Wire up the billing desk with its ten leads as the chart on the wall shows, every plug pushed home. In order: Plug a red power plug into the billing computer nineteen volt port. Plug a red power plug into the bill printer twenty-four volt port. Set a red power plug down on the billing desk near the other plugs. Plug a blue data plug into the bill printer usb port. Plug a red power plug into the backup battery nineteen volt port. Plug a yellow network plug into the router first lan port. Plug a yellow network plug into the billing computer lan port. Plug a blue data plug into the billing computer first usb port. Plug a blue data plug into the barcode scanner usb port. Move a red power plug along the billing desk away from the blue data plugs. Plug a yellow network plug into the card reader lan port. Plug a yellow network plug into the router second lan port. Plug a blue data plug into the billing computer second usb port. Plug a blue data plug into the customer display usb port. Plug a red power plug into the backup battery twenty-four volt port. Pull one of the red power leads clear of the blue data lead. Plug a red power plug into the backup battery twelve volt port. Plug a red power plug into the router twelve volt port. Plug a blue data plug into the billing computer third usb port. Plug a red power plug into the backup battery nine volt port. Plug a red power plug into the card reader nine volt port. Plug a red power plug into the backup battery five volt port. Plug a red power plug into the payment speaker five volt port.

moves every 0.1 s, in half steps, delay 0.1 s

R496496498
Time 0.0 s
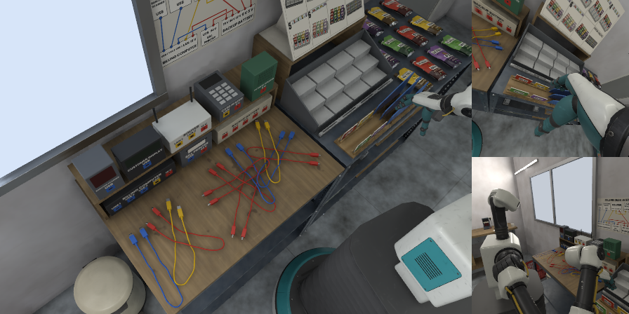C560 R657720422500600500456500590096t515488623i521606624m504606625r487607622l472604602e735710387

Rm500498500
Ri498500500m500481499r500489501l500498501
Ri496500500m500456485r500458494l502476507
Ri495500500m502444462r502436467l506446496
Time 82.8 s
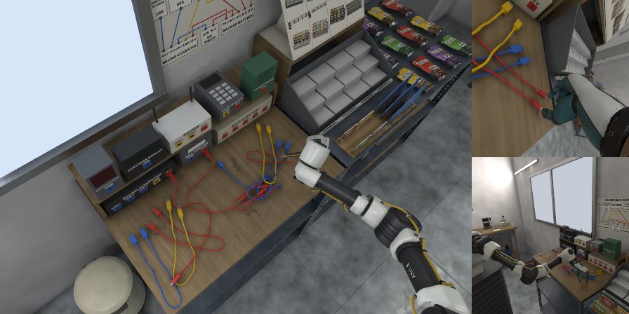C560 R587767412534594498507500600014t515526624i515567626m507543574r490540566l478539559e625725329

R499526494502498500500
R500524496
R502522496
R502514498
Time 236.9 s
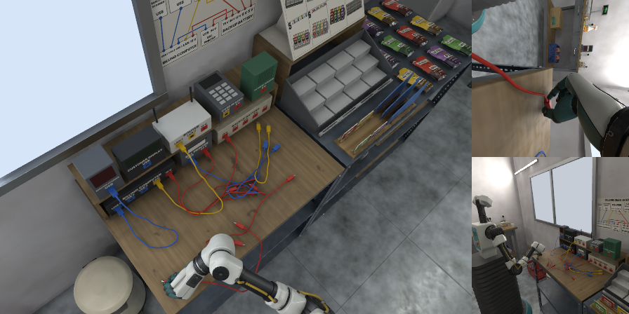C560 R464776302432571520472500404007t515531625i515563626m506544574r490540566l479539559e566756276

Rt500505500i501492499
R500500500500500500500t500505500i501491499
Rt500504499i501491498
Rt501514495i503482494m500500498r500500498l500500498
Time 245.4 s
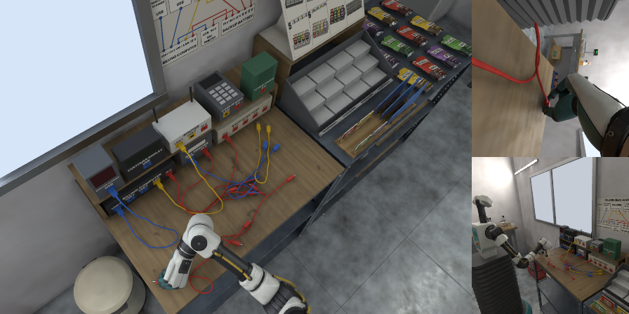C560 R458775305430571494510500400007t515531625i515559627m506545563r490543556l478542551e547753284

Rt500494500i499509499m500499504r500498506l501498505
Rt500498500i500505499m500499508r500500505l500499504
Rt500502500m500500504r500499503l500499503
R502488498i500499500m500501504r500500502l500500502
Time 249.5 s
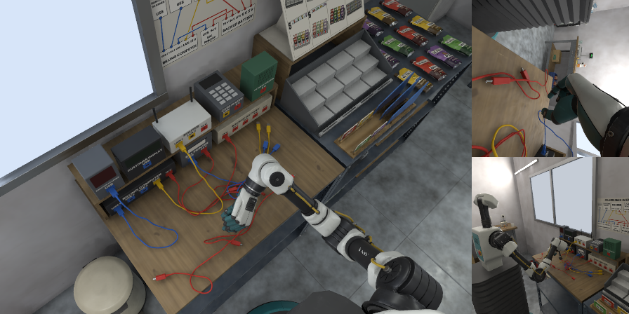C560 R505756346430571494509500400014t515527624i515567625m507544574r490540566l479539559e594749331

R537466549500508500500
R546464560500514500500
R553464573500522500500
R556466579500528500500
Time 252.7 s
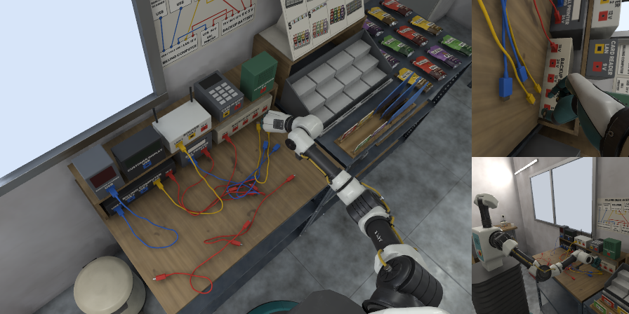C560 R548765448501571571400500502015t515526624i515568625m507544575r490540566l479539559e610734346

hold
hold
hold
hold
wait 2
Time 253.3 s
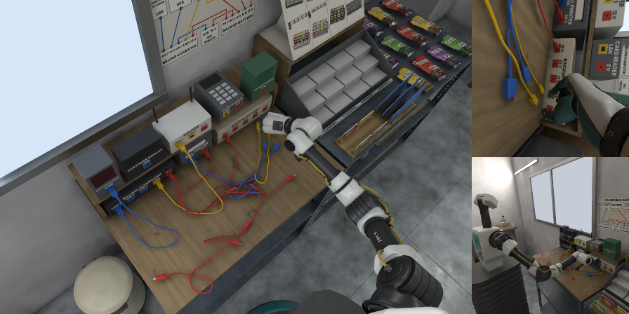C560 R547767448502571571400500502015t515526624i515568625m507544575r490540566l479539559e610734346

hold
hold
R502494496
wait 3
R500506496500500502500
R499516494
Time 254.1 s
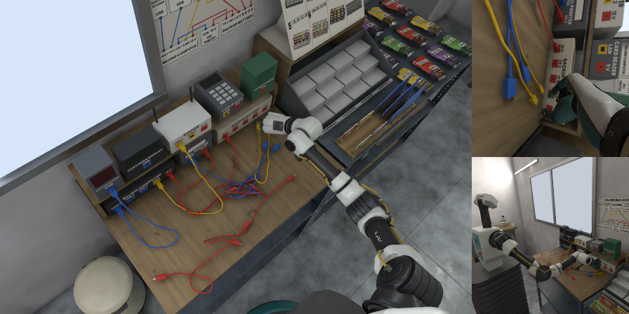C560 R547767448501571571400500502015t515526624i515568625m507544575r490540566l479539559e610734346

R499524492
R499526494
R499526494
R500520496
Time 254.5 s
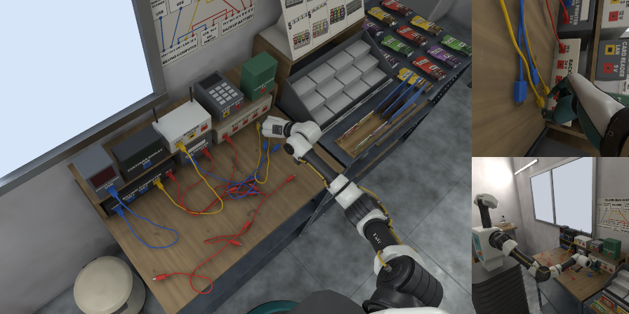C560 R547772448501571571400500502015t515526624i515568625m507544575r490540566l479539559e610736345

R502514496
R502510498
hold
hold
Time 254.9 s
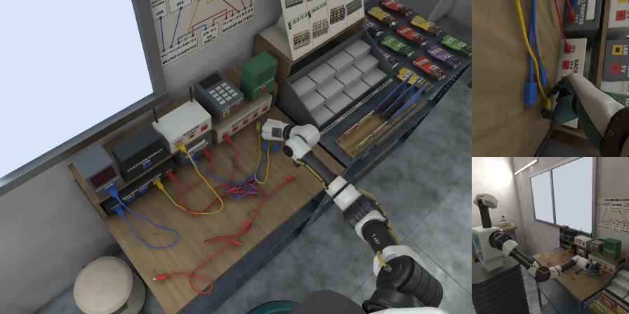C560 R547776448501571571400500502015t515526624i515568625m507544575r490540566l479539559e608737344

R500496496
hold
Rt500501500
hold
Rt500506500i500495500
R500498496
Rt500505500i500495500
Rt500505500i500494500
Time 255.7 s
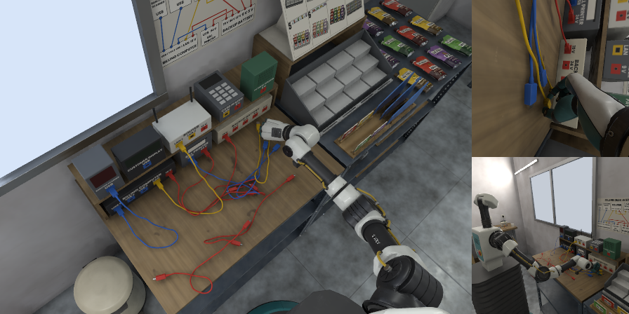C560 R547776447501571571400500502009t515531625i515564626m507544575r490540566l479539559e608737344

Rt501505500i501494500
R502498498t501505500i501493500
Rt500503500i501492500
Rt501509497i502488496m500500499r500500499
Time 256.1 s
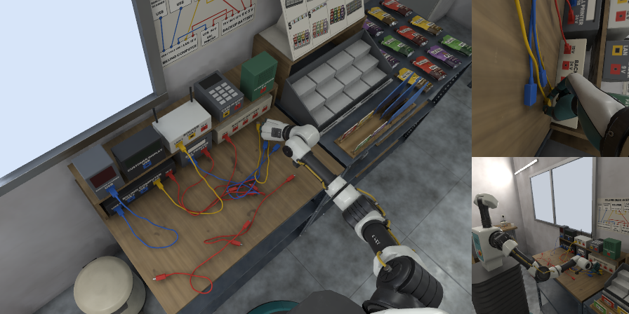C560 R547776447501570571400499502004t515534625i515561627m507544575r490540566l479539559e608737344

R502500498t502519492i504479491m500500497r500500497l500500497
Rt503528488i505472486
Ri505473487m500500497r500500497l501500497
Ri505472487m500500497r500500497l501501498
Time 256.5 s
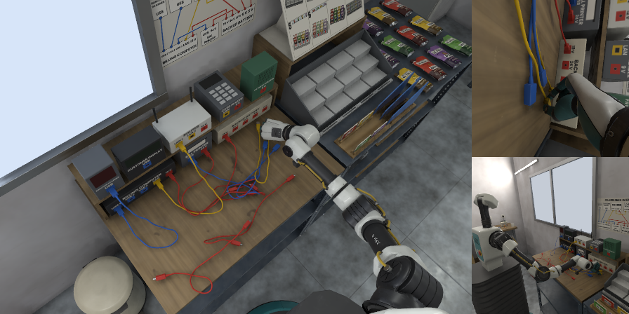C560 R547776448501570571400499502001t515536624i517559626m507544572r490540563l479539556e608737344

Rm500500497l501501498
R502498496t504526489m500500497r500500497l500500498
R502480498500496498500m500500497l500500498
R502460498500494496500m500500497r500501497l500500498
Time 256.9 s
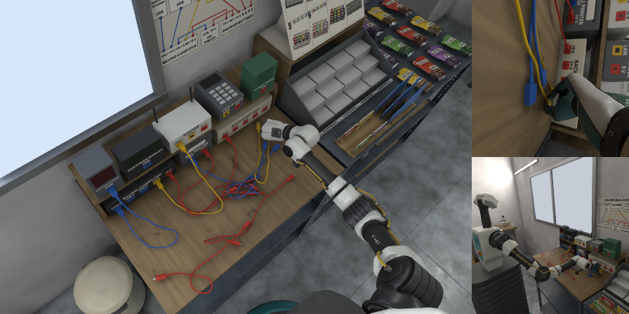C560 R547776447501571571400499502001t514536624i516559626m507544568r490540560l479540554e608737344

R500430498499490494500t504520493i504479492m500500497r500501497l500501498
R499412494499488490500t503512496i502487495m500500497l500501498
R497396486501484488500t503514496i502485495m500500497r500501498
R494388477499482488500t502512496i500486495l500501499
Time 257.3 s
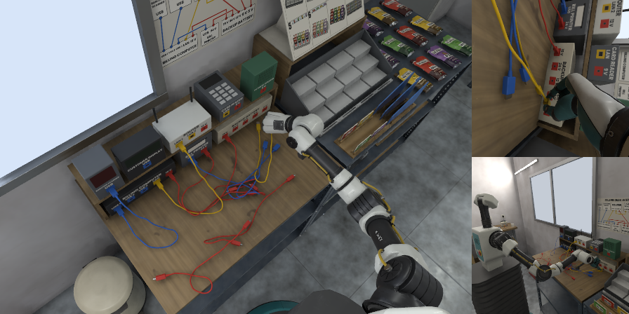C560 R547762447499571571400505494002t515535624i517560626m507544565r490541557l478541552e611733347

R493384469499482488500t502514495i502485494m500501498r500501499
R490382465499482488500t503517494i503482493r499502499
R488386463501482490500t503520493i504480492
R488386461501482492500t503522492i504478491
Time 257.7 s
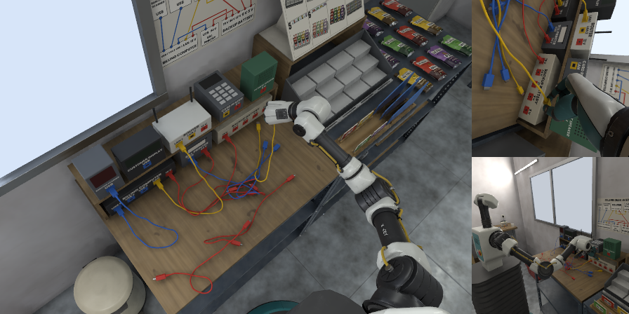C560 R545737440496571571403514480002t515535624i517559626m507545562r490543556l478542551e615723353

R490386461501482494500t503525490i504475489
R490386461504484496500t504527489i503472487
R490386461506484497500
R490388461506484499500t504524491i505476490
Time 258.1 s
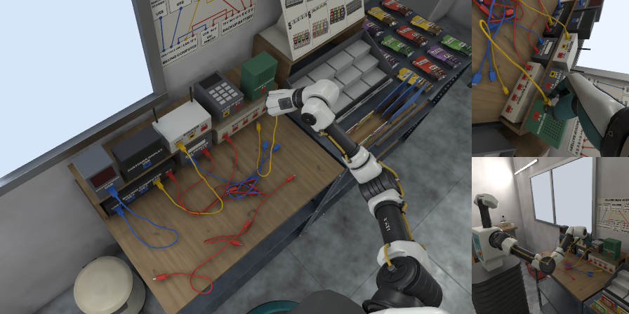C560 R543714433490569572407518469002t515535624i516559626m507545562r490543556l478542551e615715358

R490386461506484501500t504525489i505474488
R490386461508486503500t503523491i504476490
R490390461511486507500t503520492i504479491
R490390461511486509500t502512496i501485495
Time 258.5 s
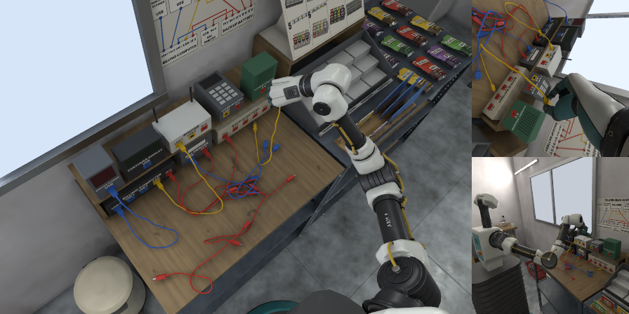C560 R540692425480564574410518460002t515536624i519559626m507545562r490543556l478542551e612708361

R492386461513486513500i499486495
R490388461514486515500
R490388463516486517500
R490390463518486516500
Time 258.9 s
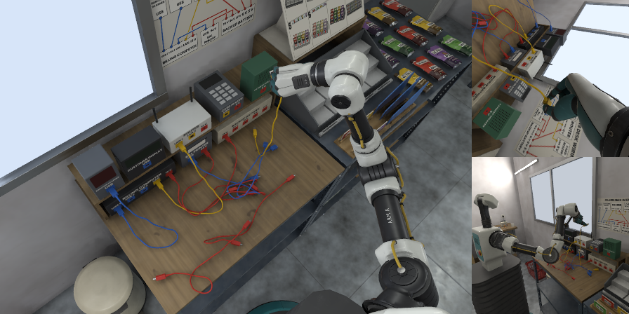C560 R538669418467554577413514453003t516535624i516560626m507545562r490543556l478542551e608701363

R492390461520486518500
R492392457520486520500
R491394451520484522500
R486400443520482520500
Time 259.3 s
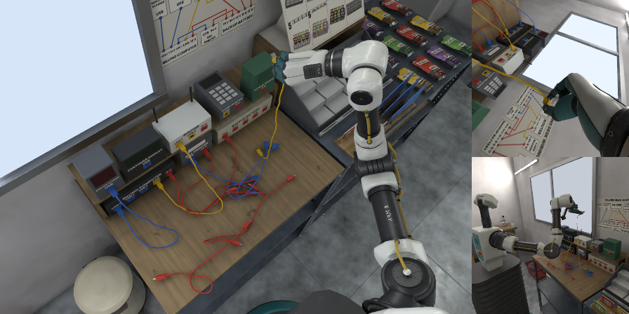C560 R536650411455540580416510447003t516535624i516560626m507545562r490543556l478542551e604696365

R479416432520478516500
R468430419519474512500
R459452406517470508500
R454472400515468505500
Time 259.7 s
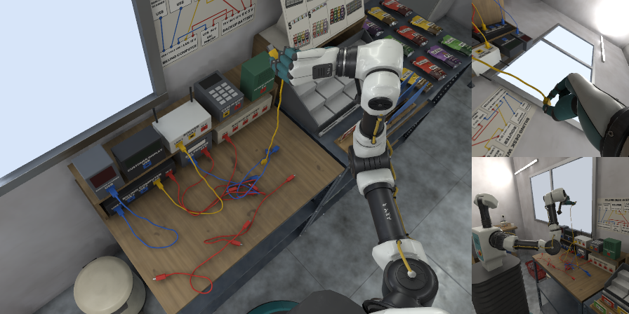C560 R530633394436522574426509433003t516535624i516560626m507545562r490543556l478542551e597692366

R456486400514466503500t501514496i502484495
R458490404512466503500t502517494i503482493
R463496411510470501500t502519493i503479492
R468500423508474499500t503522491i504477490
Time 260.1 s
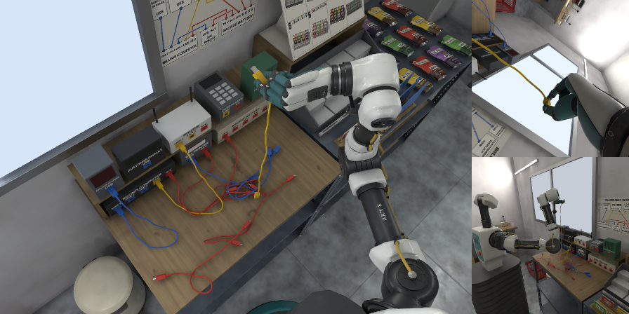C560 R521631375421515559443515420002t516535624i516559626m507545562r490543556l478542551e591693365

R475504434508478497500t502520492i503480492
R481506450506482497500t501513496i502487496
R489504469
hold
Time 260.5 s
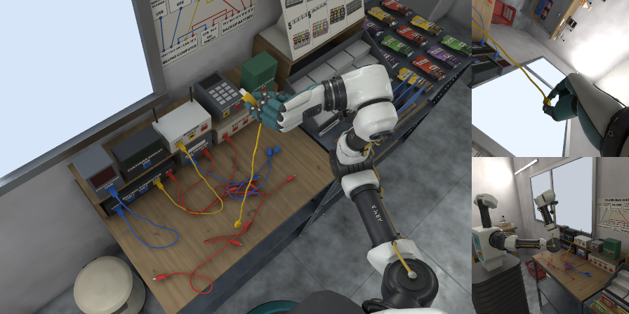C560 R516633364415514550453519414003t516535624i515560626m507545562r490543556l478542551e587694364

Ri502486495
hold
hold
hold
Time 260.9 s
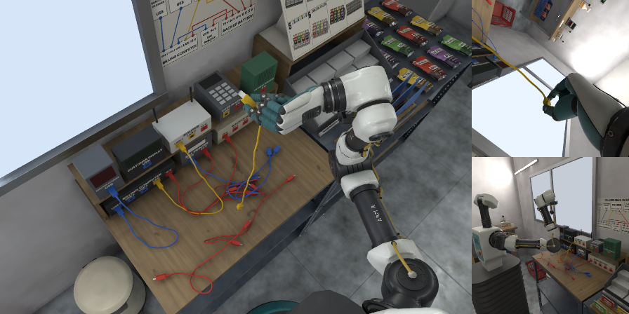C560 R517633364415514550453519414003t516535625i516559626m507545562r490543556l478542551e587694364

hold
hold
hold
hold
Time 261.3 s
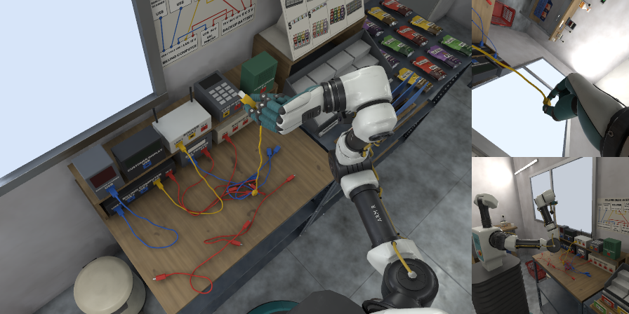C560 R516633364415514550453519414003t516535625i516559626m507545562r490543556l478542551e587694364

hold
hold
hold
hold
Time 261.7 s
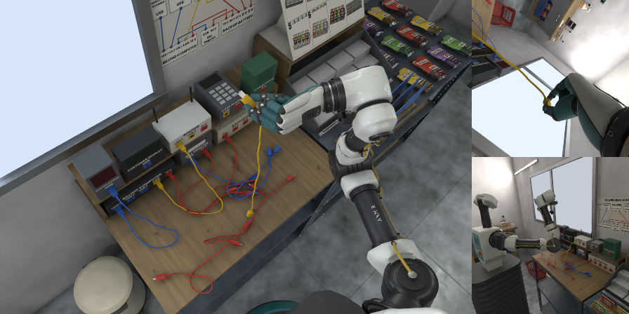C560 R516633364415514550453519414003t516535625i516559626m507545562r490543556l478542551e587694364

hold
hold
hold
hold
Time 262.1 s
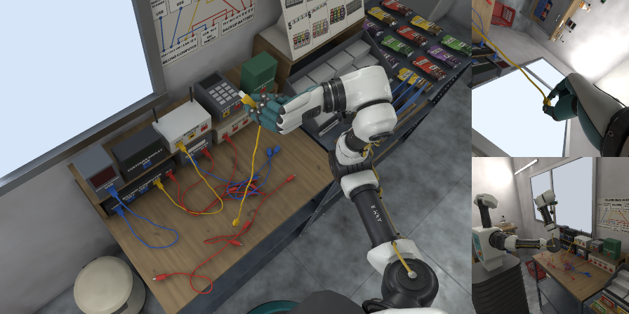C560 R516633364415514550453519414003t516535625i516559626m507545562r490543556l478542551e587694364

hold
hold
hold
hold
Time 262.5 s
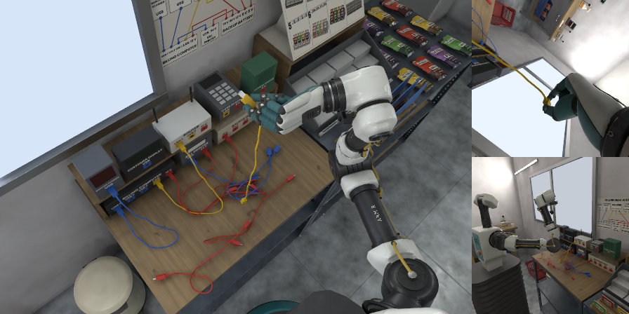C560 R516633364415514550453519414003t516535625i516559626m507545562r490543556l478542551e587694364

hold
hold
hold
hold
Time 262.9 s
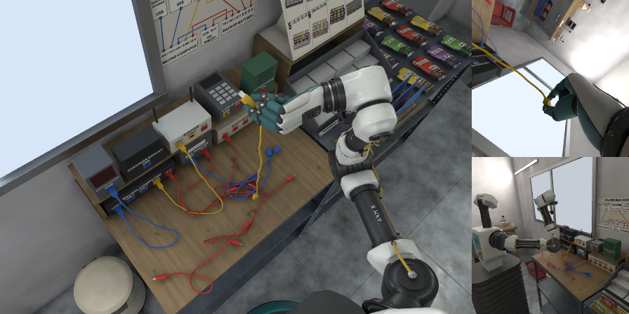C560 R516633364415514550453519414003t516535625i516559626m507545562r490543556l478542551e587694364

hold
hold
Rt500513496
hold
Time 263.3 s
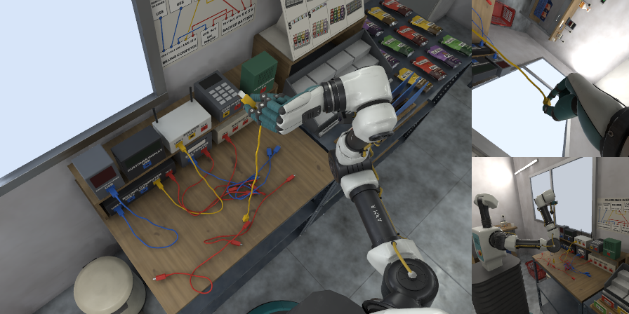C560 R516633364415514550453519414003t516535625i516559626m507545562r490543556l478542551e587694364

hold
hold
hold
hold
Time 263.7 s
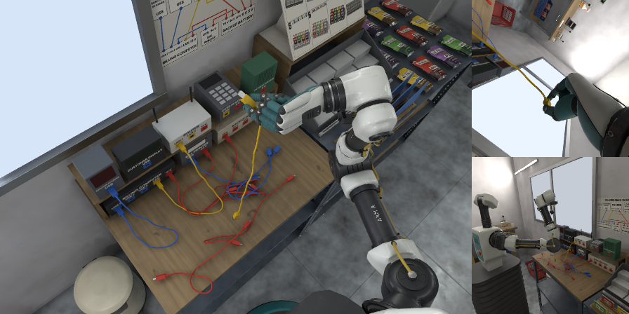C560 R516633364415514550453519414003t515535624i516559626m507545562r490543556l478542551e587694364

hold
hold
hold
hold
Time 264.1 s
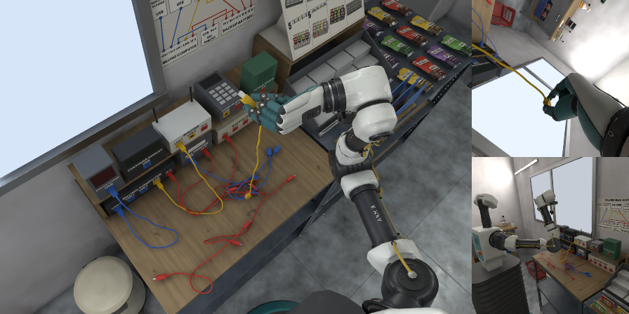C560 R516633364415514550453519414003t515535625i516559626m507545562r490543556l478542551e587694364

hold
hold
hold
hold
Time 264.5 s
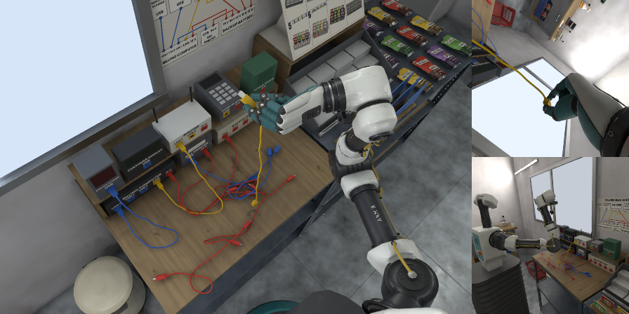C560 R516633364415514550453519414003t515535625i516559626m507545562r490543556l478542551e587694364

hold
hold
hold
R495510486502496496500
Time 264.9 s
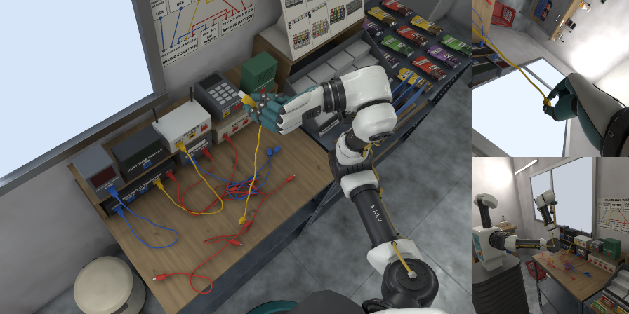C560 R516633364415514550453519414003t515535625i516559626m507545562r490543556l478542551e587694364

R488526477501490492500
R484548476499488486500
R484564481498490482500
R487580493496492476500
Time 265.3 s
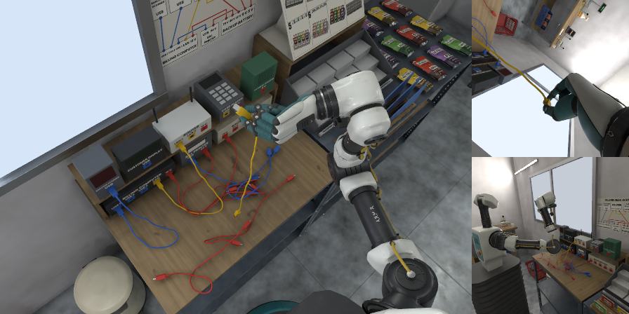C560 R514643360413522544461522411003t515535625i516559626m507545562r490543556l478542551e587698364

R493592509493496473500
R499596528491502469500
R507592546491508471500
R512584557489512473500t501515495i503485495
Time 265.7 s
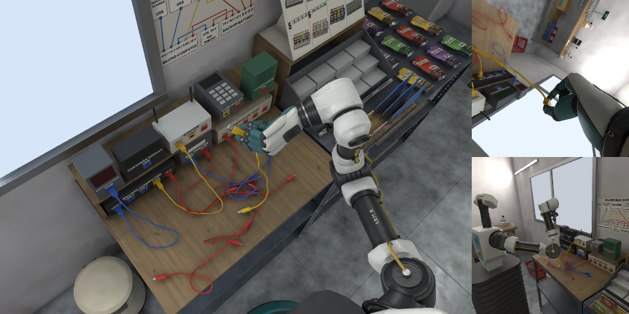C560 R513660364418539542465525410003t515535624i516559626m507545562r490543556l478542551e590703363

R516582565489514475500t501513495i502486495
R517578567488516479500t501515495i502485495
R517576567488516481500
R515578569486516483500t501513496i502486495
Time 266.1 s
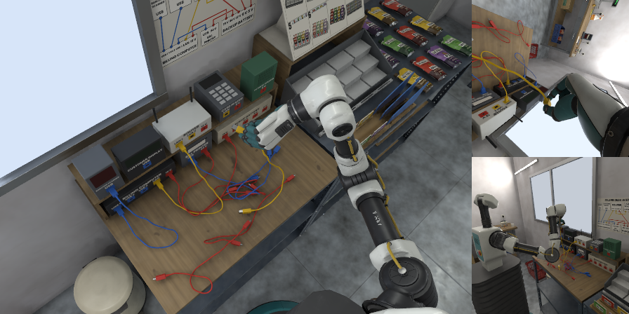C560 R517681380432557546459523412003t515535624i515559626m507545562r490543556l478542551e598709361

R515578571486516483500t502514495i503485494
R515578571486518485500t501513496i502486495
R517576569487518489500t502515496i503485495
R517576567487520491500t502517494i503483494
